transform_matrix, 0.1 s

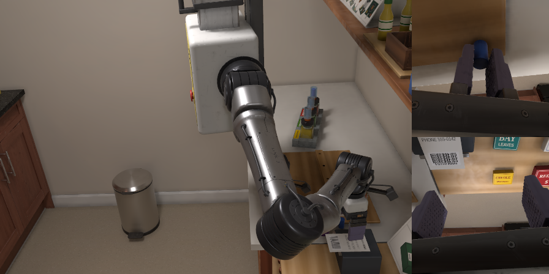R 280 -350 1066, 0 0 -100, 0 -100 0, 94. L 149 -57 900, 0 0 -100, -46 -89 0, 18. Base. Camera -105 -1217 1861, 3 87 -49, 99 -8 -8
right matrix: 1.000 0.002 0.000 0.280 0.002 -1.000 -0.001 -0.350 0.000 0.001 -1.000 1.066; gripper: 0.094
left matrix: 0.886 -0.464 -0.001 0.149 -0.464 -0.886 -0.003 -0.057 0.000 0.003 -1.000 0.900; gripper: 0.018
base: 0.000 0.000 0.000

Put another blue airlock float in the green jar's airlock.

left matrix: 0.886 -0.464 -0.002 0.150 -0.464 -0.886 -0.002 -0.054 -0.001 0.002 -1.000 0.907; gripper: 0.016
